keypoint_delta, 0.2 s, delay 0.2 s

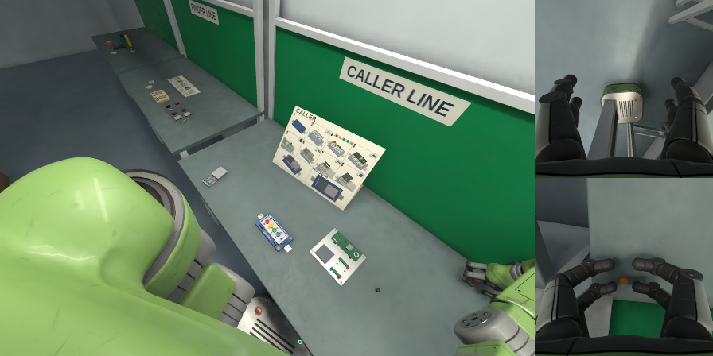R 713 736 123, 5 100 5, -75 0 66, 21, tips 18 -18 131, 18 18 131, -18 19 131, -18 -18 131. L -493 650 260, 0 100 0, 61 0 79, 126, tips 18 74 147, 18 -74 147, -18 -74 147, -18 74 147. Base. Camera 746, 0 78 62, 100 0 0

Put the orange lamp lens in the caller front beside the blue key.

R500506500501499500501499500t500500500i500500500m500500500r500500500 L500500500500500500500500500 B500500500
